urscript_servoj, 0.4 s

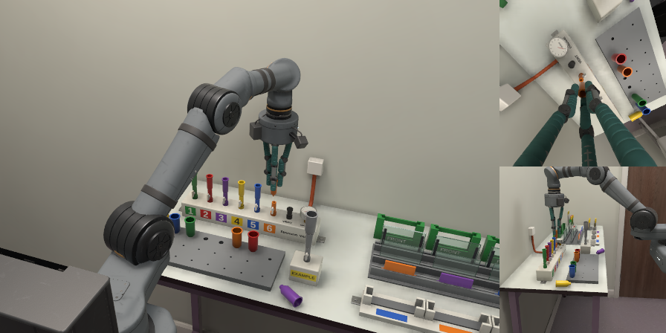R joints -7 27 42 55 -31 101 -149, 641 -132 978, -1 1 -100, -99 -15 1, 17. Torso joints 700. Base. Camera -390 -394 1641, 82 27 -50, 32 -95 2
servoj([-0.1292, 0.4723, 0.7347, 0.9549, -0.5429, 1.7610, -2.6065])
rq_move(222)
set_torso([0.700])
set_base([0.000, 0.000, 0.0000])

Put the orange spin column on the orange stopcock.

servoj([-0.1229, 0.4701, 0.7522, 0.9439, -0.5297, 1.7407, -2.6111])
rq_move(240)
